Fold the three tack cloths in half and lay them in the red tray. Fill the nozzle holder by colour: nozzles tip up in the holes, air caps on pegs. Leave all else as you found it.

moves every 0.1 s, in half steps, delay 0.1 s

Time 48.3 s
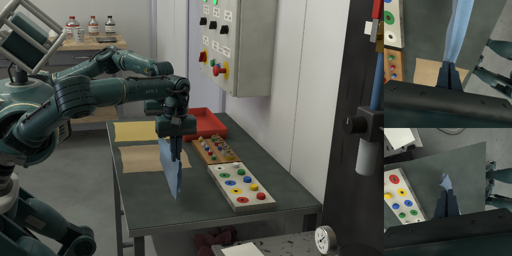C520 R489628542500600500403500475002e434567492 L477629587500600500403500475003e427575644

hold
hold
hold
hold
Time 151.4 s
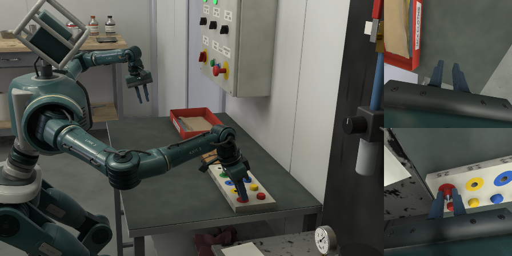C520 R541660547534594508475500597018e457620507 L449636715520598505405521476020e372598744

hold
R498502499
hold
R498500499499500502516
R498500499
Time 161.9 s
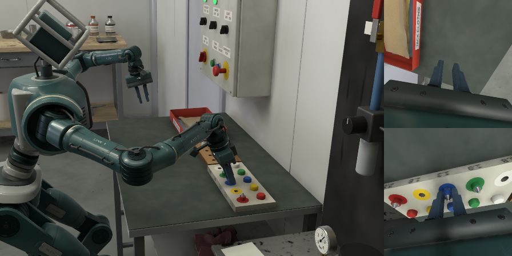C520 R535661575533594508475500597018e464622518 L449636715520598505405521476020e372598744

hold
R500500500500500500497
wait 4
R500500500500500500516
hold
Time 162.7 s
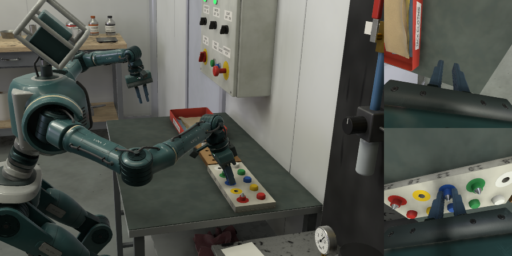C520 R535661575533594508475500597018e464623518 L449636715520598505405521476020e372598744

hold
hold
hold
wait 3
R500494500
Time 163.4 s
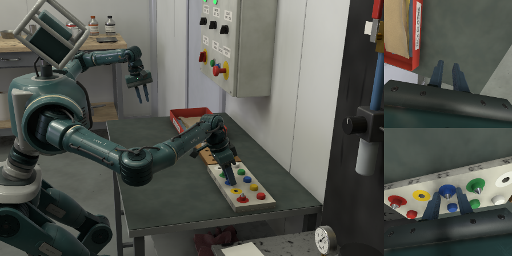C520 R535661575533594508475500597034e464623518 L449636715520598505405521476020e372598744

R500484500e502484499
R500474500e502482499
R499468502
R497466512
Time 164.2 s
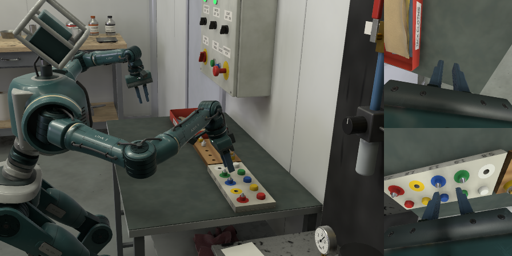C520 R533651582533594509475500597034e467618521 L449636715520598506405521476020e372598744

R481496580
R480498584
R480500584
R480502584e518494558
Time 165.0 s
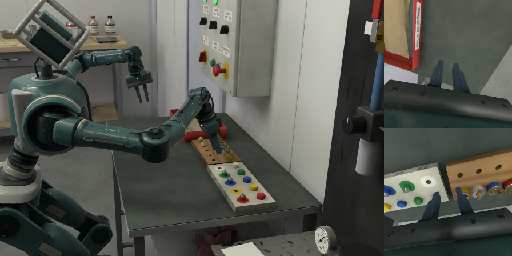C520 R524651617533594508475500597034e474618545 L449636715520598506405521476020e372598744

R480500584
R478500583
R478500583
R480500584501500498500e493486573
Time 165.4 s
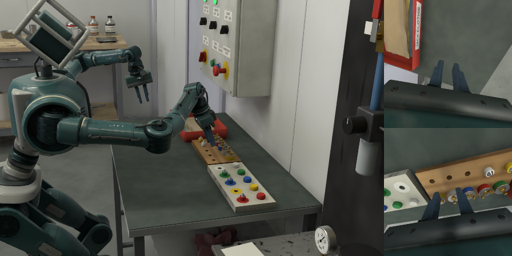C520 R520651635533594508475500597034e475617560 L449636715520598506405521476020e372598744

R481502582
R480506575
R483510566
R490522547
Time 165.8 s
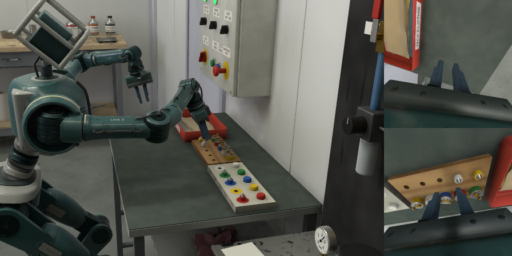C520 R516652651533594508475500597034e473615576 L449636715520598506405521476020e372598744

R492534529
R497538512
R499536504
R500528500
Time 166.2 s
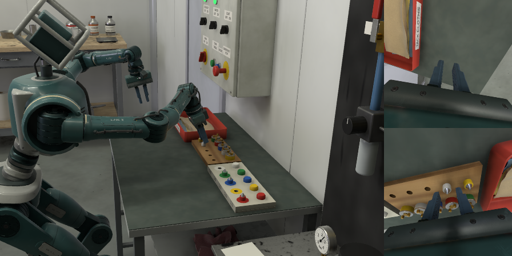C520 R515659657533594508475500597034e471618582 L449636715520598506405521476020e372598744

R500520500
hold
hold
hold
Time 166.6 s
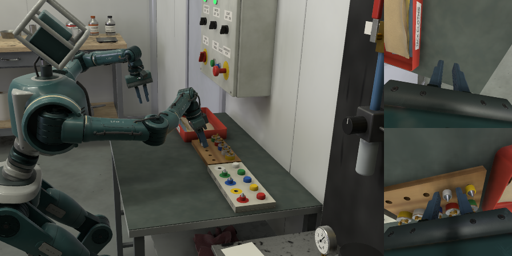C520 R515662657533594508475500597034e470620582 L449636715520598505405521476020e372598744

R500500500500500500497
R500500500500500500497
R500500500500500500497
hold
R500500500500500500497
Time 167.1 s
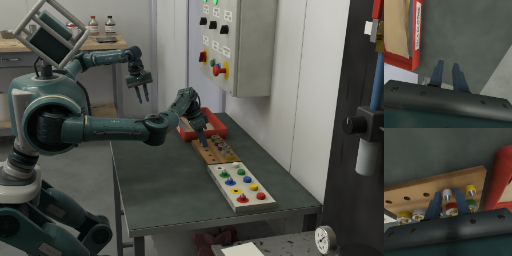C520 R515662657533594508475500597029e470620582 L449636715520598505405521476020e372598744

hold
R500500500500500500497
hold
R500500500500500500497
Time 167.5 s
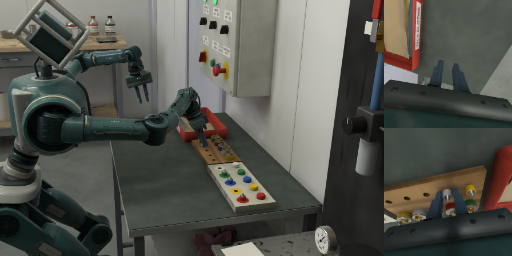C520 R515662657533594508475500597023e470620582 L449636715520598505405521476020e372598744

hold
R500500500500500500497
hold
R500500500500500500497
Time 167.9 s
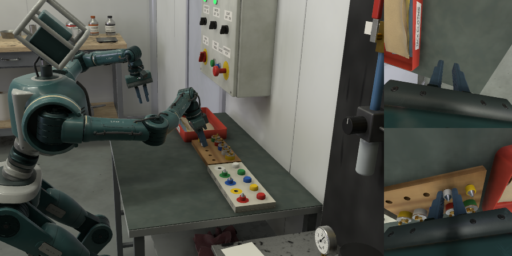C520 R515662657533594508475500597018e470620582 L449636715520598505405521476020e372598744

hold
R500500500500500500497
R500500500500500500497
R500500500500500500497
R500500500500500500497
R500500500500500500497
R500496500500500500497
R500490500500500500497
R500480500500500500497
R500472500500500500497
R501466498500500500497
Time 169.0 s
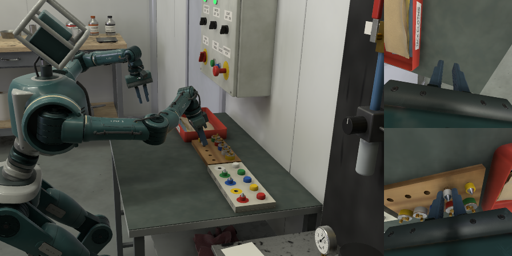C520 R515660657533594508475500597018e471619582 L449636715520598505405521476020e372598744

R500460494500500500497
R506460479500500500497e509474480
R511468459500500500497
R516478440500500500497
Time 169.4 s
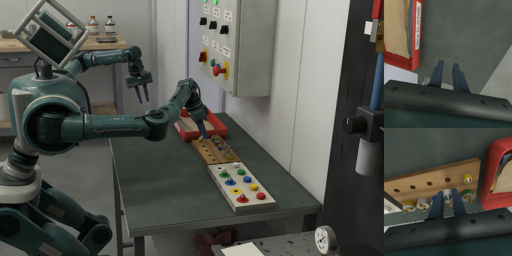C520 R515652655533594508475500597018e472615581 L449636715520598505405521476020e372598744

R517490428499500502497
R519498420499500502497
R519500418500500500497
R519500420500500500497
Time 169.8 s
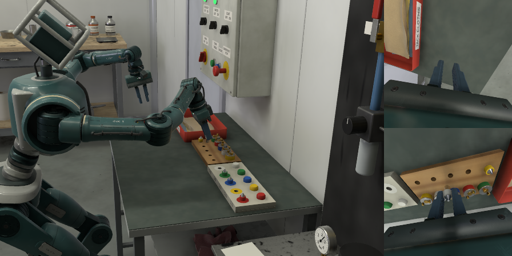C520 R518649640533594508475500597018e475615567 L449636715520598505405521476020e372598744

R518500422500500500497
R519502420500500500497
R519500420500500500497e497498433
R518500424499500502497
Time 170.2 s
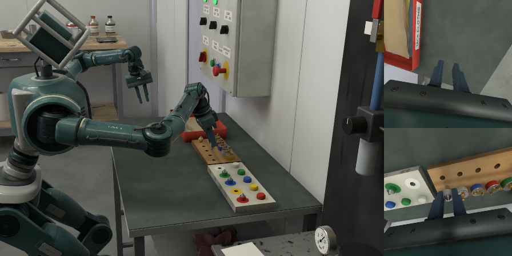C520 R522649625533594509475500597018e475618552 L449636715520598505405521476020e372598744

R516502432499500502497
R514508440500500500497
R511514449500500500497
R510522463498500499497
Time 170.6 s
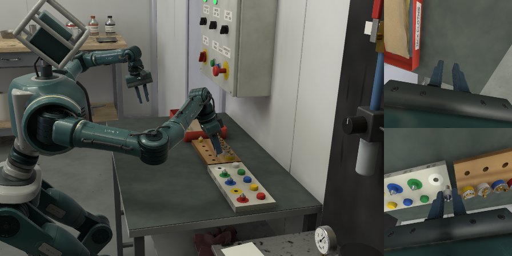C520 R526650608533594509475500597018e473618539 L449636715520598505405521476020e372598744

R505526481498500499497
R502528494
R501522498
R500514500500502500497
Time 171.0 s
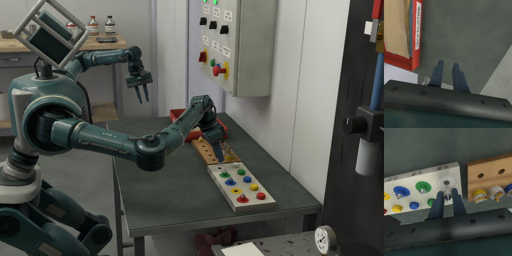C520 R527654603533594508475500597018e472621535 L449636715520598505405521476020e372598744

R500506500500500500497
R500502500500500500497
hold
hold
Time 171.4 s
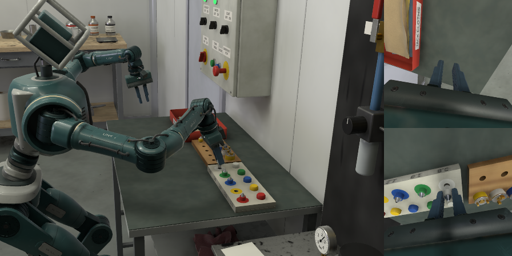C520 R527657603533594508475501597018e472621535 L449636715520598505405521476020e372598744

hold
R500502500
R500506500
R500508500500500500497
R500510500500500500497
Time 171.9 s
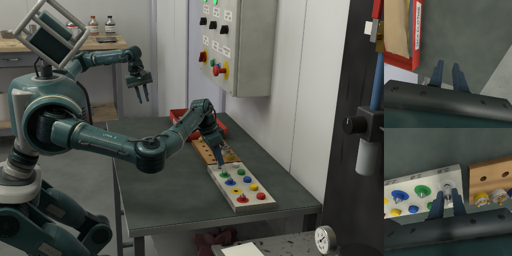C520 R527658603533594508475500597018e472622535 L449636715520598505405521476020e372598744

R500508500500500500497
R500508500500500500497
R500508500500500500497
R500508500500500500497
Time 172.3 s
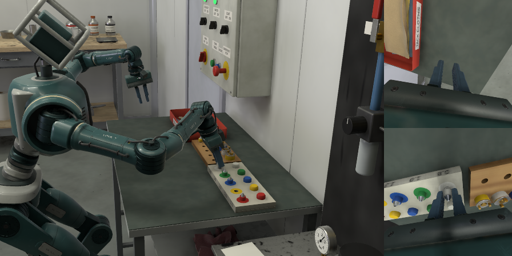C520 R527659603533594508475500597018e472623535 L449636715520598505405521476020e372598744

R500508500500500500497
R500506500500500500497
R500506500500500500497
R498502499500500500497
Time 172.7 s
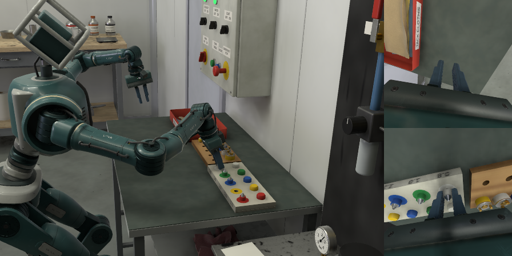C520 R527661603533594508475500597018e471623535 L449636715520598505405521476020e372598744

R498500499500500500497
R500500500
hold
R500500500500500500516
hold
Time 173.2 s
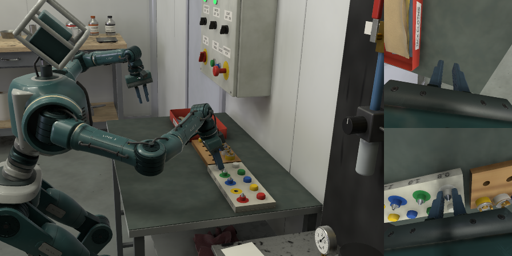C520 R527661603533594508475500597019e471624535 L449636715520598505405521476020e372598744

hold
hold
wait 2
R500492500
R500484500
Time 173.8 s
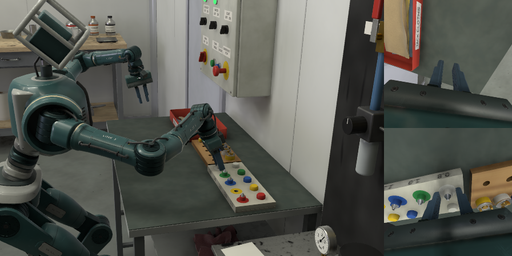C520 R527661603533594508475500597034e471624535 L449636715520598505405521476020e372598744

R500474500
R499468502
R497464512
R493468525
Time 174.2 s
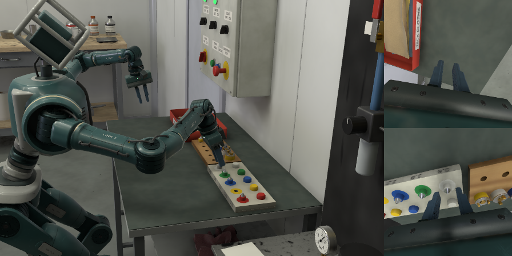C520 R527656603534594508475500597034e472622535 L449636715520598506405521476020e372598744

R491478543e510480532
R486486560e511484544
R483492574
R481498582
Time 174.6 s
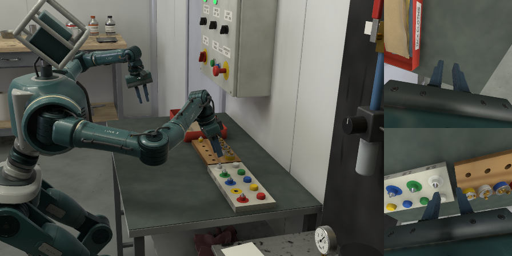C520 R525651612533594508475500597034e474618542 L449636715520598506405521476020e372598744

R480500584
R480500584
R480498584
R480498584
